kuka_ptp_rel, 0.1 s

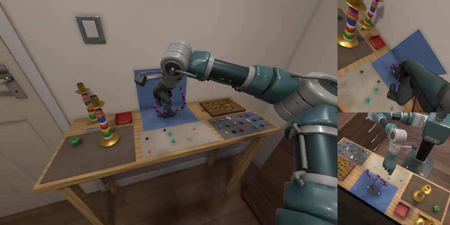R joints 118 49 -93 106 -96 81 -138, 545 -138 143, -1 -14 -99, 97 25 -4, 10, tips 17 29 106, 17 65 108, 7 44 74, -10 40 66, -21 39 59. Torso joints 443. Base. Head -18 33. Camera 138 -30 401, 79 -25 -55, -30 -95 0

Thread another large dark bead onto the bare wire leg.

PTP_REL {A1 -1.64, A2 -1.06, A3 -0.52, A4 1.50, A5 -2.13, A6 -1.47, A7 3.28}
GRIP(10.9)
